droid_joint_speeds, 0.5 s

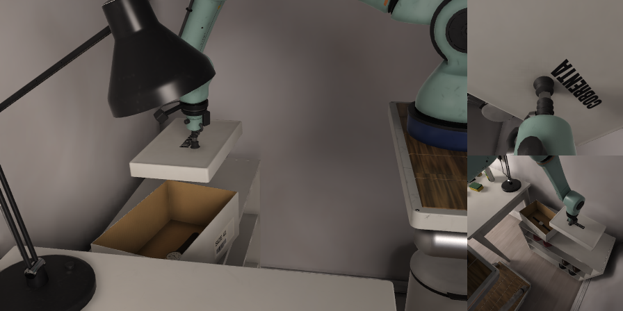R joints 17 65 -3 86 1 24 103, 816 -336 177, 5 -7 -100, 85 -52 8, 0. Camera 469 877 703, 18 -90 -40, -98 -19 -2

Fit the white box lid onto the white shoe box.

[-0.50, -0.10, -0.13, 0.34, 0.27, -0.22, 0.30, 1.00]
